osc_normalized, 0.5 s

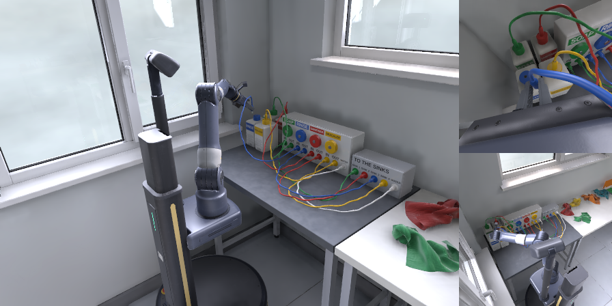R 542 284 253, 74 -8 -67, -12 -99 -1, 14. Base. Camera -585 -1111 812, 51 75 -42, 81 -59 -6

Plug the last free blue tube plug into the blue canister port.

[-0.006, -0.010, 0.002, 0.000, 0.000, 0.000, 1.00, 0.000, 0.000, 0.000]
